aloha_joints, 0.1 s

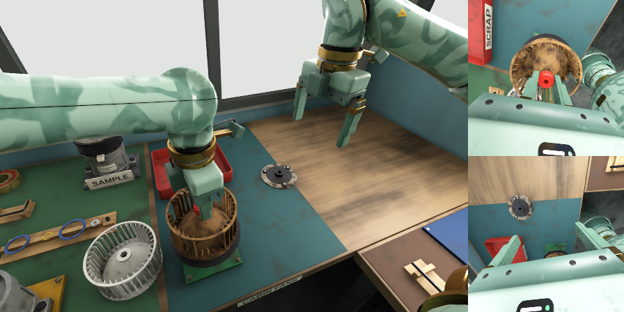R joints 112 75 -79 110 -135 144 -109, 409 -394 1101, 0 0 -100, -100 0 0, 110. L joints 119 -10 -104 80 140 -92 21, 414 -123 1008, 0 0 -100, -100 4 0, 28. Torso joints 294. Base. Camera 158 -44 1340, 67 -39 -63, -50 -86 0
[2.072, -0.179, -1.808, 1.395, 2.440, -1.609, 0.363, 0.26, 1.952, 1.308, -1.374, 1.928, -2.357, 2.513, -1.897, 1.00, 0.294, 0.000, 0.000, 0.000]

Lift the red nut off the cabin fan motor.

[2.152, -0.198, -1.900, 1.402, 2.505, -1.494, 0.786, 0.00, 1.952, 1.307, -1.374, 1.927, -2.357, 2.514, -1.898, 1.00, 0.293, 0.000, 0.000, 0.000]
